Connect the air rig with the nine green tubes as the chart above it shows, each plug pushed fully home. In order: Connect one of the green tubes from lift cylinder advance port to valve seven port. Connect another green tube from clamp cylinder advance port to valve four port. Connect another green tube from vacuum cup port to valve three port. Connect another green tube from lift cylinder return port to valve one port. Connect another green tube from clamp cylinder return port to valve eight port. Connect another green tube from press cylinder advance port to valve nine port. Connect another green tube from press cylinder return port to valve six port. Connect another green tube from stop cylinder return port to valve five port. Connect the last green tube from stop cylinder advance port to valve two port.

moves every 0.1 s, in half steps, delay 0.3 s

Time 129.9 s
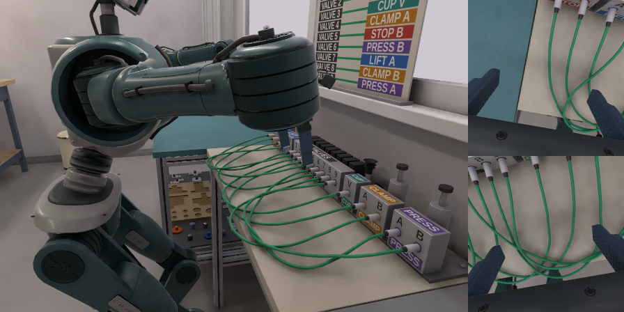C520 R535557407520598505523500403110e512510331 L505558533521598505523500403110e427515565

done
